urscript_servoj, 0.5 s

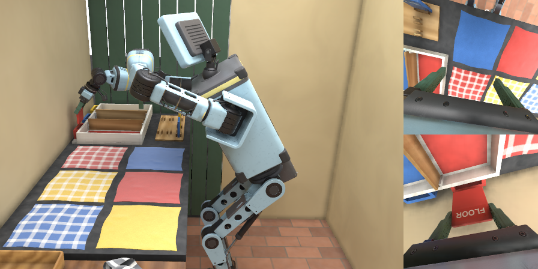R joints 116 22 -70 49 61 -71 26, 791 -249 957, 54 0 -84, 0 100 0, 79. L joints 142 8 -84 91 -68 98 -94, 431 -30 1066, 0 0 -100, 0 100 0, 110. Torso joints 361. Base. Camera 201 1653 1569, -2 -93 -36, -100 1 3
servoj([2.0316, 0.3796, -1.2265, 0.8486, 1.0664, -1.2467, 0.4491]) # right
rq_move(71) # right
servoj([2.4864, 0.1418, -1.4719, 1.5890, -1.1819, 1.7092, -1.6464]) # left
rq_move(0) # left
set_torso([0.361])
set_base([0.000, 0.000, 0.0000])

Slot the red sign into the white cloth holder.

servoj([2.0282, 0.3615, -1.2261, 0.8124, 1.0642, -1.2296, 0.4338]) # right
rq_move(95) # right
